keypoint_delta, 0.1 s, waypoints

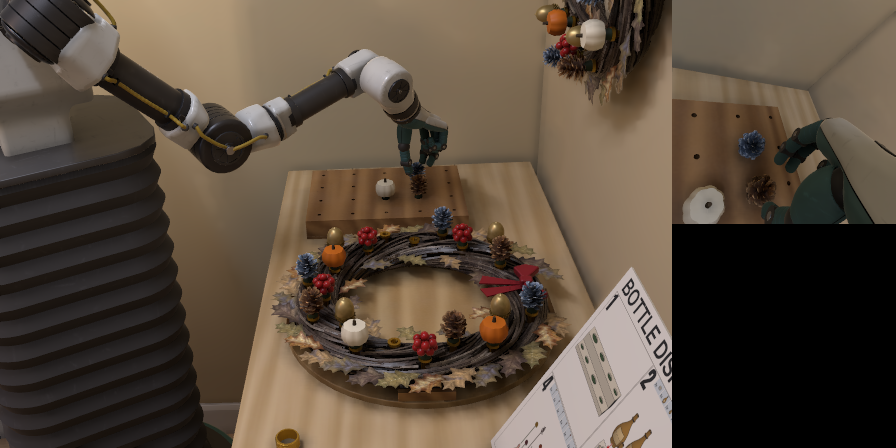R 122 647 1433, 0 100 0, 67 0 74, 39, tips 15 20 124, 24 74 125, 6 74 126, -10 40 66, -21 39 59. Base. Camera 721, -3 47 88, 100 6 0

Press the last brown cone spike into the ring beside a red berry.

R500533499497500496503500503t500498500i500501500m500500500r500500500l500500500 B500500500
